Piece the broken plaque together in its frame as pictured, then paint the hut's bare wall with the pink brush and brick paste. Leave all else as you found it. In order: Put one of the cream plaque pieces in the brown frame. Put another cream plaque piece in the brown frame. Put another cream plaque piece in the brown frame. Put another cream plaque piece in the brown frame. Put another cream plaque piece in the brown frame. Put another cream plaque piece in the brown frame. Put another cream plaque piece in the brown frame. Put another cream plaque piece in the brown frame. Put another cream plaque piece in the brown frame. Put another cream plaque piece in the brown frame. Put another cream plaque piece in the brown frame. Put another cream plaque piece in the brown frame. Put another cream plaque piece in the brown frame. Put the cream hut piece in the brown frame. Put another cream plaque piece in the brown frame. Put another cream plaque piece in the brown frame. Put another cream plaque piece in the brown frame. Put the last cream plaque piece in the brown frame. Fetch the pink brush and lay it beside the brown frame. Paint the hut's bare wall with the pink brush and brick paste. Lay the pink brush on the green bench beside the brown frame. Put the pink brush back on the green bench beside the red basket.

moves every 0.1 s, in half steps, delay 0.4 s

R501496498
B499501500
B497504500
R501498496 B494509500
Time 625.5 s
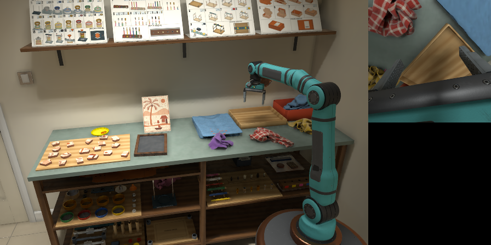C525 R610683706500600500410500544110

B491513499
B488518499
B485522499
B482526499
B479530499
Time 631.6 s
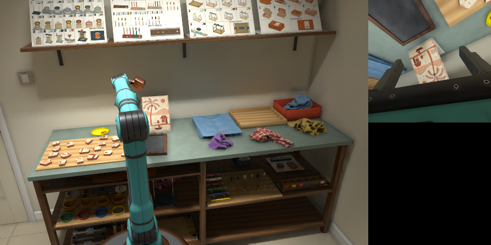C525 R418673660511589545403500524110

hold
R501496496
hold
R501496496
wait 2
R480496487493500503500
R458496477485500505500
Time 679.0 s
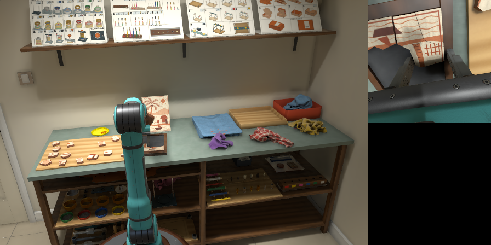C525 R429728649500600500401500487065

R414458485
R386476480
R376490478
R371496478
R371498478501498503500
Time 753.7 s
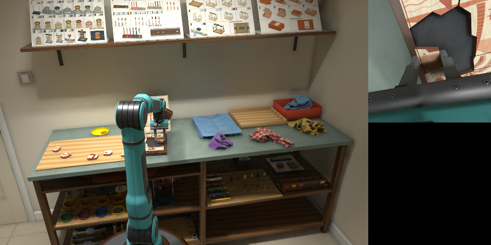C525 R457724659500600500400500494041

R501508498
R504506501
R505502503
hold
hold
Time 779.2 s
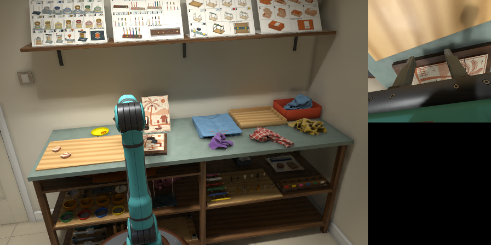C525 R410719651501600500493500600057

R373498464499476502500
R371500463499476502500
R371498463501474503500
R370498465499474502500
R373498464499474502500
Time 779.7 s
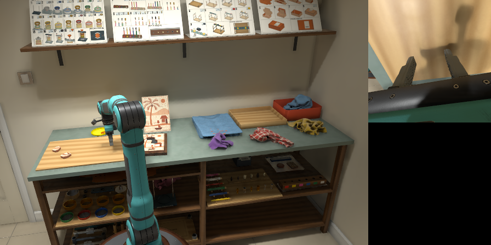C525 R381719643501600500474500596057

R372498466499476502500
R371500463501474503500
R370502465501474503500
R374508465499476502500
R384510469499478502500
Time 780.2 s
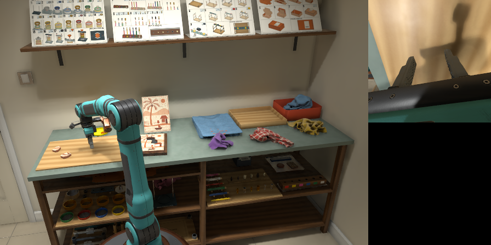C525 R352719635501600500455501589057

R409510474499482502500
R437508480501488503500
R466504490501494503500
hold
hold
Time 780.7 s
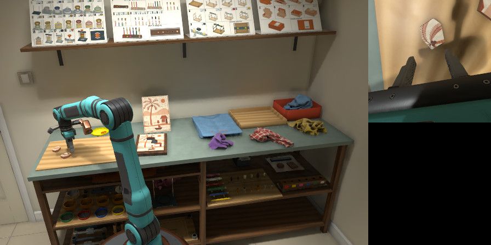C525 R323721627501600500438501579057

hold
hold
R499512497
R499526497
R501534496
R501526498
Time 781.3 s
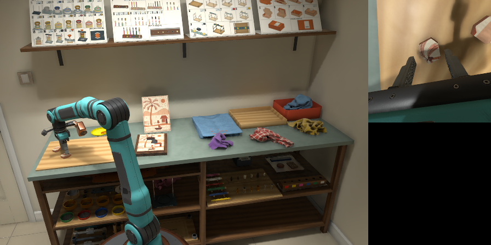C525 R318721626500600500436500577057

R502514497
hold
hold
hold
R499498497500500500479
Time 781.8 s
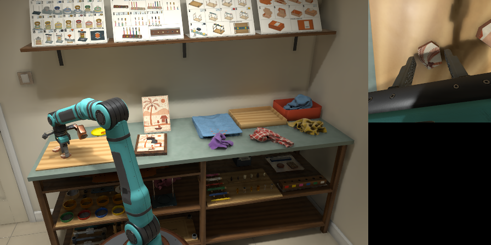C525 R318727626500600500436500577057

hold
hold
hold
R501492498
R503472499500498500493
R509450501500496500504
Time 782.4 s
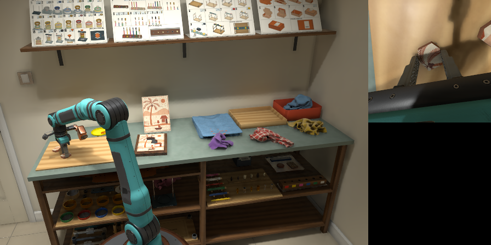C525 R318728626500600500436500577042

R538440511500480500500
R570444522500462500500
R601462532500446500500
R616480538500438500500
R621496541503436499500
R624500541503434499500
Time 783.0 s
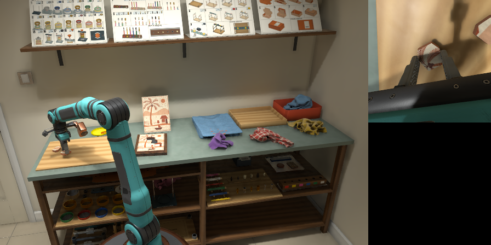C525 R320721626500600500433500575042

R624500541503434499500
R624500541501434498500
R626500542501434498500
R626500542501432498500
R626498542503432499500
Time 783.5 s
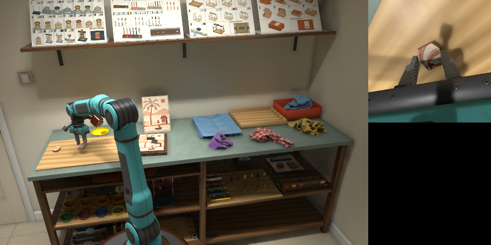C525 R345717635499600499407500536042

R624498541503432499500
R624500541501434498500
R624500541501434498500
R623500542501434498500
R626498542501432498500
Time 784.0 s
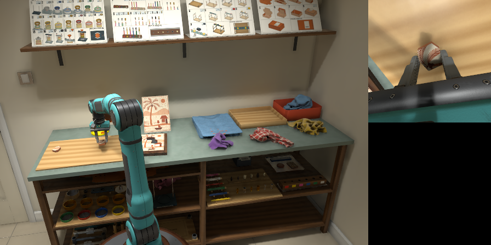C525 R372717645499600499401499484042

R626498542501432498500
R626500542501432498500
R625502543503434499500
R623506542501434498500
R620512540501436498500
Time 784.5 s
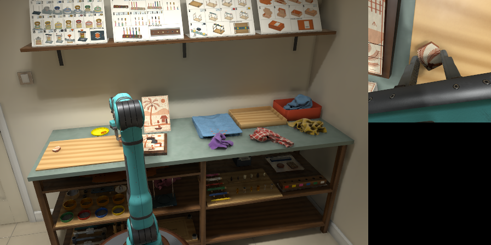C525 R403718656500600499426499433042

R610518536501440498500
R587518528500454500500
R560514518500468500500
R532506509
R512502503501492498500
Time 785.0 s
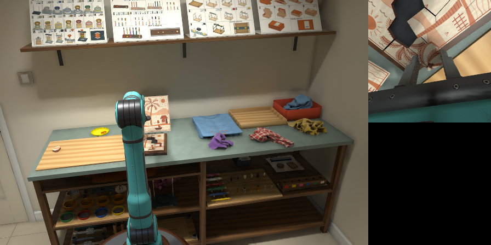C525 R427719665500600500464500407042

hold
R501498498
hold
hold
R501498498500502500500
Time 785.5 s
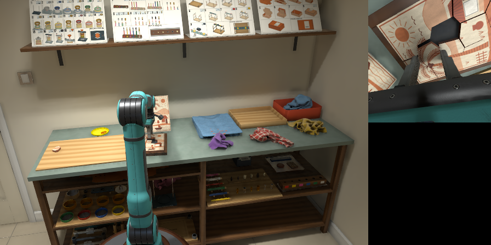C525 R440722670500600500487500401042

R502500497
R502504497
R502508497
R501510498
R499510497
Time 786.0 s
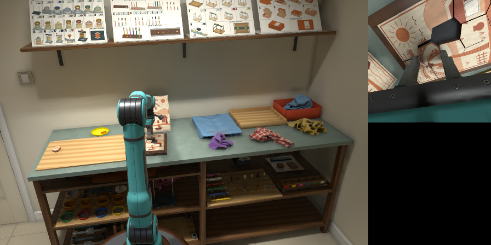C525 R440722670500600500487500401042

R499510497
R499510497
R500506500
hold
R500498500
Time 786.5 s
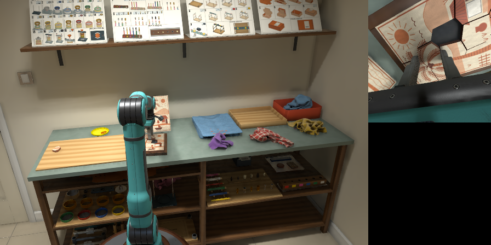C525 R440724670500600500487500401042

hold
hold
R500498500500500500522
hold
hold
hold
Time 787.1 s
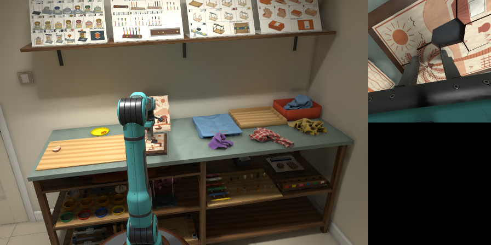C525 R440726670500600500487500401042

R496484495
R492464495
R465452491500496500500
R428458486500492500500
R395474481500488500500
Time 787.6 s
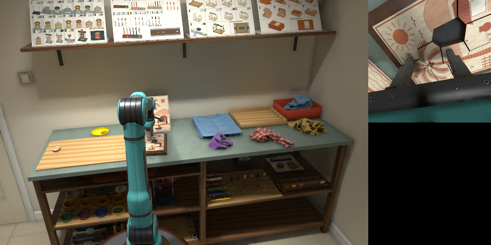C525 R440726671500600500487500401064

R378488478500486500500
R374496477502486501500
R371498478502484501500
R371498478501484503500
R371498478499484502500
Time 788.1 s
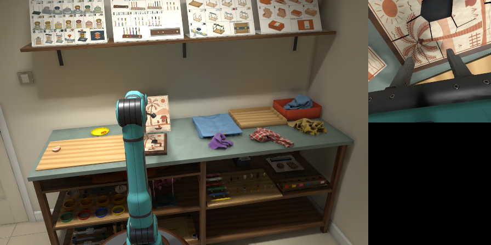C525 R426719668501600500492500400064

R371500478499486502500
R371500478499486502500
R371500478499486502500
R371498478501486503500
R369498477501486503500
